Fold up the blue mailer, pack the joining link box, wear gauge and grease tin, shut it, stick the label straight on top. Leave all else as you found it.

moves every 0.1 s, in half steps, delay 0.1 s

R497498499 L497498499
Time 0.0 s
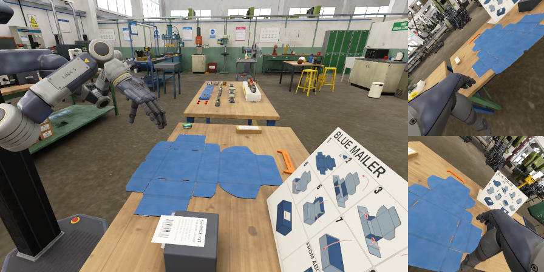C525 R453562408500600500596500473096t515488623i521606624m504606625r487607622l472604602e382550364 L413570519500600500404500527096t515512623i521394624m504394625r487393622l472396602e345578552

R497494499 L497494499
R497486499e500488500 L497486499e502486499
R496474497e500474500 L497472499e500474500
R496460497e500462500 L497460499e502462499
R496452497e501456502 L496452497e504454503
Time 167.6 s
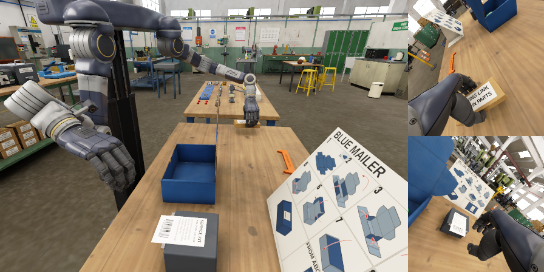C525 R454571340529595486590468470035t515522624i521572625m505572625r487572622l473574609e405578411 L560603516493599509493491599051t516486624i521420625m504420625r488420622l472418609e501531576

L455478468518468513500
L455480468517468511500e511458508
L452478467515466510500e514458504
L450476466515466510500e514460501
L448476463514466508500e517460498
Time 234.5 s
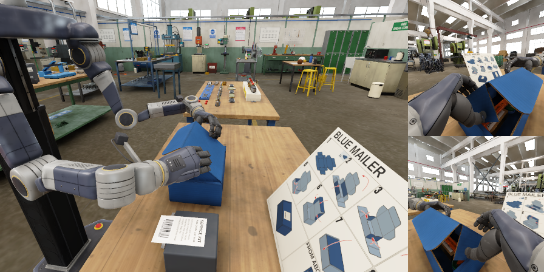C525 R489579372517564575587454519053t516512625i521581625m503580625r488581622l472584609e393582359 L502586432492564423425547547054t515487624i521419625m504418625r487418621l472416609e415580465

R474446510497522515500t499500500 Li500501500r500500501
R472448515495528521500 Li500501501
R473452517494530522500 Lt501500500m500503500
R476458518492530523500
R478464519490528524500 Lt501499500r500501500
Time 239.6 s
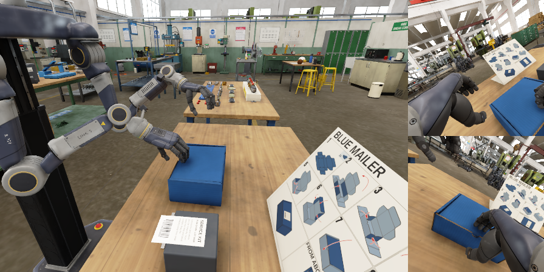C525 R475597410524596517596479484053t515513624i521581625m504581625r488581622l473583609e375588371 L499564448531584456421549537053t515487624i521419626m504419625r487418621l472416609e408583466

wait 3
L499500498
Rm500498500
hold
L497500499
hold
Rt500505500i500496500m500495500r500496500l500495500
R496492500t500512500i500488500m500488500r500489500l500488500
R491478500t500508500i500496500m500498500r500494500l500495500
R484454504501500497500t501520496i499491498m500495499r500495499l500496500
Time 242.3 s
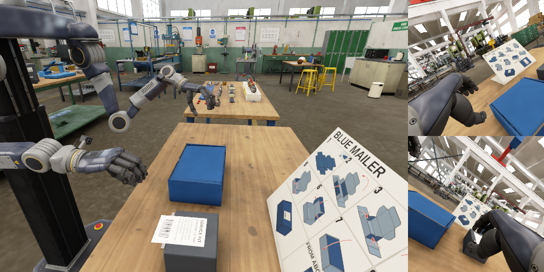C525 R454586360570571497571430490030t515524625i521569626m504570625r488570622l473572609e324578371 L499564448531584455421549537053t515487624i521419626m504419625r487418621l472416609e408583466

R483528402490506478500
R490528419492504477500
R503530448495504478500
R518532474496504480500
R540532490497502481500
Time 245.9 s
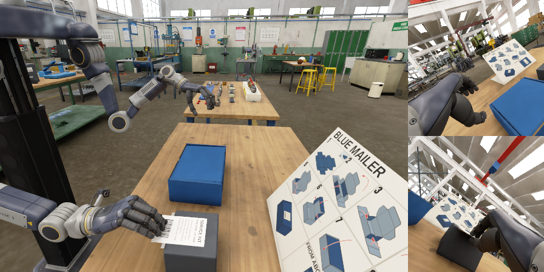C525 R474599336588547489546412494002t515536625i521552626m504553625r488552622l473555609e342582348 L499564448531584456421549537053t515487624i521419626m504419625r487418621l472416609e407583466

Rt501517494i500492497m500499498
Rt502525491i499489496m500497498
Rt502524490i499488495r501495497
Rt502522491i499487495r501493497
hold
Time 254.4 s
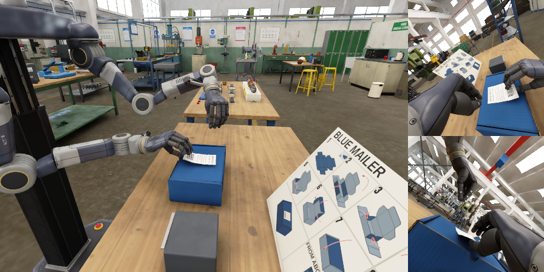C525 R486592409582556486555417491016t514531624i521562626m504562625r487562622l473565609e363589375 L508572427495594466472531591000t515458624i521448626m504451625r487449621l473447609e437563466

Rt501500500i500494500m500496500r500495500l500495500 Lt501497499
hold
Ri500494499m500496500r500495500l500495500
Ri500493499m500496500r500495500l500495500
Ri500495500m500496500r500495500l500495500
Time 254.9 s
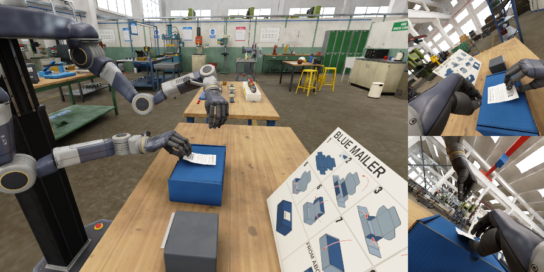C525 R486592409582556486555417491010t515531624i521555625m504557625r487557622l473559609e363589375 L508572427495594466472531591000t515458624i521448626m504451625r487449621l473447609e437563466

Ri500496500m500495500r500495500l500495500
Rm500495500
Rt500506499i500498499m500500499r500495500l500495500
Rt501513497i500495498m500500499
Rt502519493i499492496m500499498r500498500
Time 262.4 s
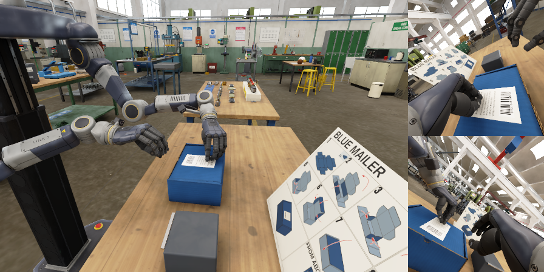C525 R466578385569571488570430489014t516532624i521562625m504562625r487562621l473564609e348586360 L505594404496594465472532591000t515456622i522447626m503451624r487449621l473447609e429568459

R471476418497488524500e484488470
R471478422495486523500e493492474 Li500502499
R472480424495484523500e502496483
R473484426493484524500e513500486 Lm500499501
R474490428491484525500e518494467 Lm500499502
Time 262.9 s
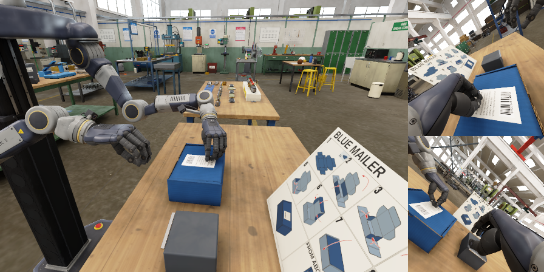C525 R458572363553585493585447501014t516532624i521562625m504562625r487562621l473564609e344584353 L505594404496594465472532591000t515457622i523448626m503451624r487449621l473447609e429568459

R476494431492484523500e513478436
R484494454494490515500e505478443 Lm500499502
Re503492476
hold
R499498503
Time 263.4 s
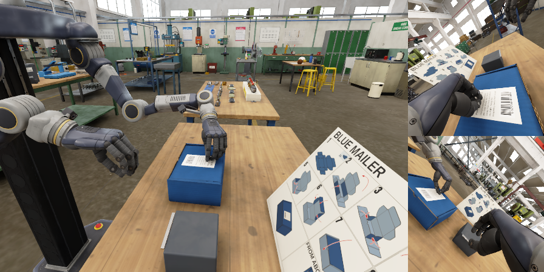C525 R454571351541591493591459511014t516532624i521562625m504562625r487562621l473564609e346580342 L505594404496594466472532591000t515457622i523448626m504452623r487449621l473447609e429568459

hold
Lt499500500
L490512503
L483512502
L476512502
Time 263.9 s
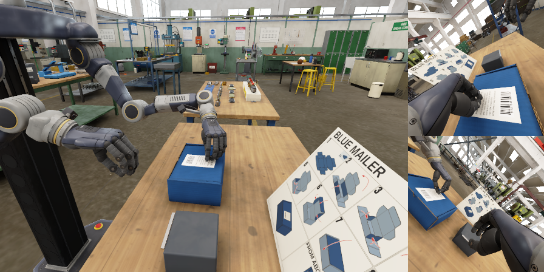C525 R454571351541591493591459511014t516532624i521562625m504562625r487562621l473564609e346580342 L505594405496594466472532591000t514457622i523448626m504451624r487449621l473447609e429568459

L467512502i499502500
L454510507
L442510511t500499500i499502499m500500501
L438510511
L436510512t500499500
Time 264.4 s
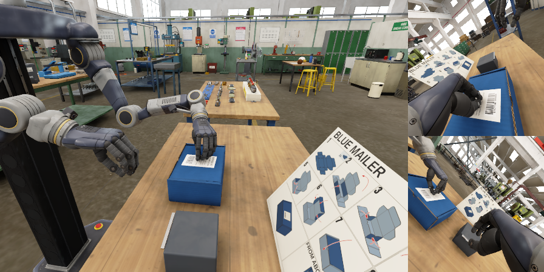C525 R454571351541591493591459511014t516532624i521562625m504562625r487562621l473564609e346580342 L495594406496594466472532591000t514457622i522448626m504450625r487449621l473447609e421575460

L443510513
L454508512
L472508520
L489508529
L500508534
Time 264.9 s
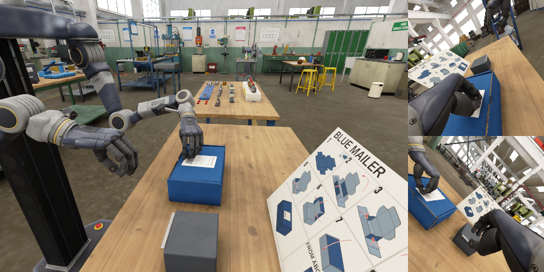C525 R453571351541591493591459511014t516532624i521562625m504562625r487562621l473564609e346580342 L484595409496594466472532591000t514456622i522448626m503448626r487449621l473447609e412581463

L507508533
L520508523
L534508509
L551508497
R501500502 L561508491
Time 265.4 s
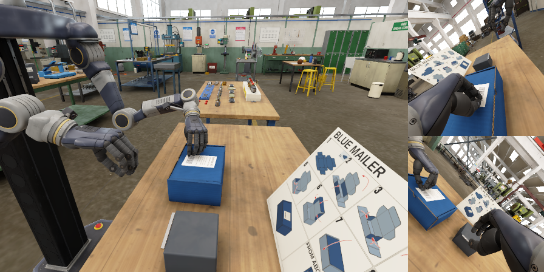C525 R453571352542591493591459511014t516532624i521562625m504562625r487562621l473564609e346580342 L490595414495594466472532591000t514457622i522448626m504451624r487449621l473447609e415579463

L564508488
L560510488i499503499m500499501
L547510490
L529510491
L513510477
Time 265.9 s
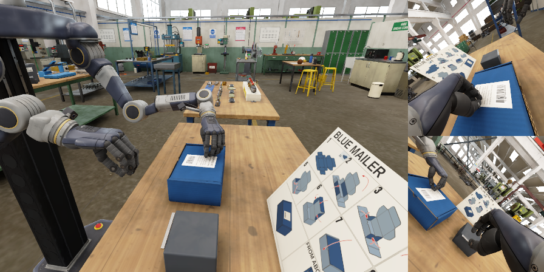C525 R454571352541591493591459511014t516532624i521562625m504562625r487562621l473564609e347580342 L505594411495594466472531591000t514458623i521449626m504452623r487449621l473447609e428570461

L500510459t502488496i499508497m500501500
L490510444t503476490i499514494m500504499
L483510441t504470485i498517492m501505498
L480510456t504472485
L477510478t504476487
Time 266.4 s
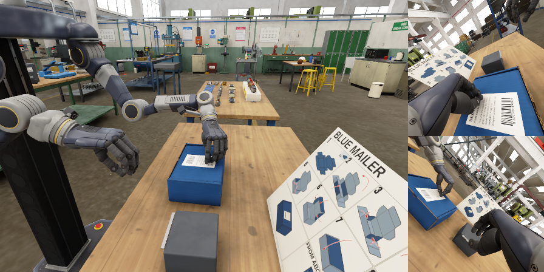C525 R454571352541591493591459511014t516532624i521562625m504562625r487562621l473564609e347580342 L505594399495594466472531591000t515451621i524449625m504455622r487449621l473447609e429567458

L461510496t504476487
L447510506e458534498
L434510513i496518491
L429508516t503479488i497516492m500504499
L433508514t501487493i497512495m499501500
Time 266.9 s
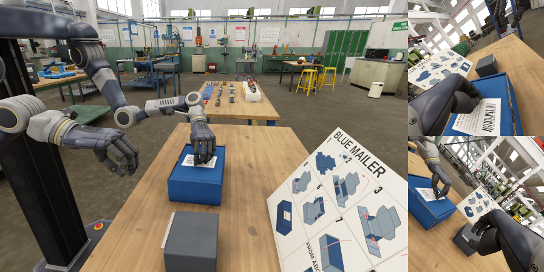C525 R454571351541591493591459511014t516532624i521562625m504562625r487562621l473564609e346580342 L493595399496594466472532591000t515450621i523448626m505454623r487449621l473447609e421574457

L441506514t500496496i500508497m499499501
L460502510t500504500i504505499m499496503
L476494506t499506501i501502500m499496503
L489476504t499505501
L495458503
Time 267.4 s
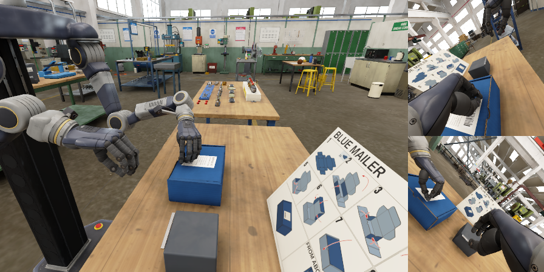C525 R454571351541591493591459511014t516532624i521562625m504562625r487562621l473564609e347580342 L482593401495594466472531591000t515455621i523446627m503453624r487449621l473447609e411580460

L496466502
L496486502
hold
Li499501500
hold
Lt500496499i499503499m500501499
Lt500499500i500502499
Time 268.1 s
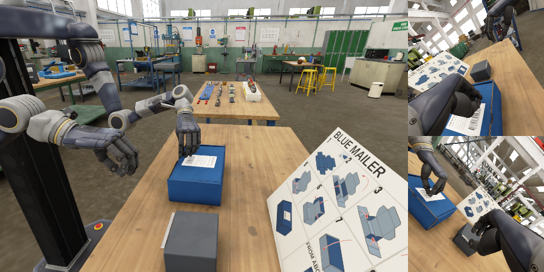C525 R454571351541591493591459511014t516532624i521562625m504562625r487562621l473564609e346580342 L482589401494594466472531591000t514456622i522448626m503450625r487449621l473447609e412580459

L499498503m501501500
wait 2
Lm500501499
hold
Rt499492500i500508500m500507500r500507500l500508500 L495494521502496499500t500502501i500499500m500499500r500498501l499498501
Rt499484500i500516500m500516500r500512500l500513500 L491482558506486494500t500514502i501487502m499486501r499486502l498488502
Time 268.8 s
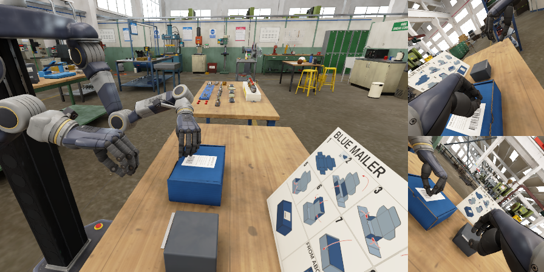C525 R454571351541591493591459511018t515531625i521563625m504563625r487564621l473566609e346580342 L482588403495594467471531591000t514457622i522448626m503450625r487448622l472446610e412580460

Rt500479500i500521500m500518500r500517501l500518500 L486472587509478491500t500529502i501473502m499475501r500475501l498477502
Rm500515500r500514500l500513500 L482468596511476492500t500531501i500469500m500469500r500474499l500474500
Rr500510500 L484468595511476492500i498480498m501479499r501484499l501482498
Rl500504500 L486468595511476492500t501510500i498492498r501489499l502490498
L486470595511476492500t501503500l501494498
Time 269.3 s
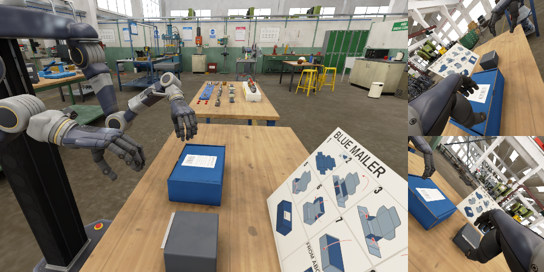C525 R454571352541591493591459511059t515510625i521584625m504584625r487583622l473584610e346580342 L479581425509596475456526586058t514490624i522416626m503417626r487420622l472418610e406584465

L486470595511476492500
L484470595511476492500r500499500
L486468595511474492500
L486468595511476492500
L486470595511476492500
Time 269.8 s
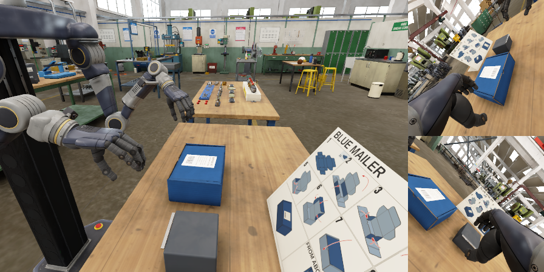C525 R454571352541591493591459511060t515509625i521584625m504584625r487584622l473587610e347580342 L476572454522597490437522574061t515491624i521415626m504416625r488415622l472413609e403586471

L489476576509480495500
L494488540
L499496510502498499500
hold
hold
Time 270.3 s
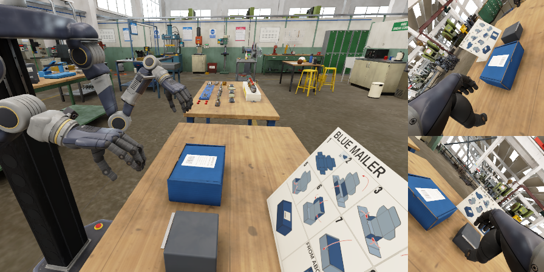C525 R454571352541591493591459511060t515509625i521584625m504584625r487584622l473587610e347580342 L475569465526597496431521569061t515491624i521415626m504416625r488415622l472413609e404585472

hold
hold
hold
hold
hold
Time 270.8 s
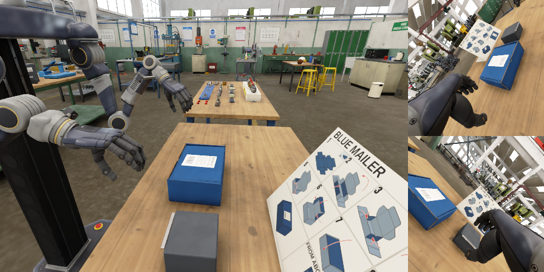C525 R454571352541591493591459511060t515509625i521584625m504584625r487584622l473587610e347580342 L475569464526597496431521569061t515491624i521415626m504416625r488415622l472413609e404585472

hold
hold
hold
hold
hold
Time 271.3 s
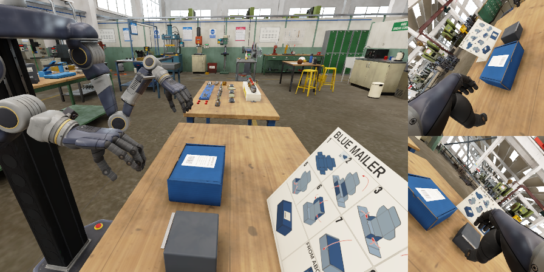C525 R454571352541591493591459511060t515509625i521584625m504584625r487584622l473587610e347580342 L475569464526597496431521569061t515491624i521415626m504416625r488415622l472413609e404585472

done
